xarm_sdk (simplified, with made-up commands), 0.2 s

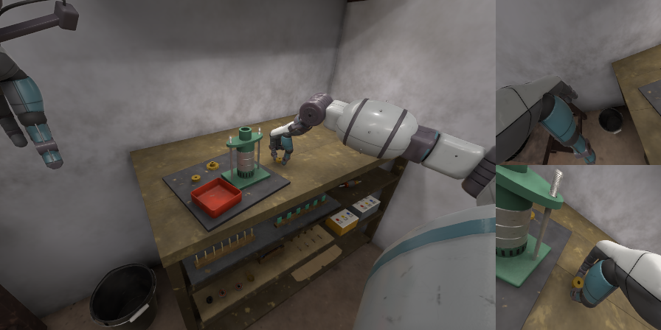R 581 -723 26, 0 0 -100, 96 -28 0, 12, tips 22 35 153, 24 79 155, 9 56 79. L 721 -109 282, 0 0 -100, -100 0 0, 119, tips 22 14 152, 30 -130 154, 6 -130 154. Camera 233 -71 450, 52 -67 -53, -79 -61 0
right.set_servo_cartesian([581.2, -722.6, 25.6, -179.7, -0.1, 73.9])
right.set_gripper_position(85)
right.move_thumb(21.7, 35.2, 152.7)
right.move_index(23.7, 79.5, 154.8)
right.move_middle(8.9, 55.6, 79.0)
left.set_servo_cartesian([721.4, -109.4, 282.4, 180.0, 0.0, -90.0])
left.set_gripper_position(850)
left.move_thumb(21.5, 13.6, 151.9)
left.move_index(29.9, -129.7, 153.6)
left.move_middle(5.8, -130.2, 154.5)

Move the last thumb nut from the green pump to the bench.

right.set_servo_cartesian([581.2, -722.6, 19.4, -179.7, -0.1, 73.9])
right.set_gripper_position(0)
right.move_thumb(23.9, 48.8, 149.0)
right.move_index(25.4, 66.8, 151.1)
right.move_middle(8.9, 55.6, 78.9)
left.set_servo_cartesian([721.3, -109.3, 282.5, 180.0, 0.0, -90.0])
